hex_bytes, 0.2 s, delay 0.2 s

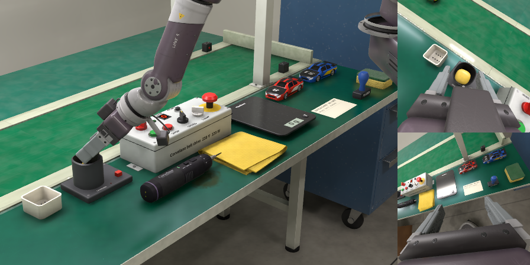R 518 426 1542, -58 73 35, 67 20 71, 94. L -224 603 1198, -69 71 17, 24 -1 97, 64. Camera 1459, 0 43 90, 100 0 0

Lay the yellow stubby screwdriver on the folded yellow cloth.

8008008008008008000007FE80581780080080051B
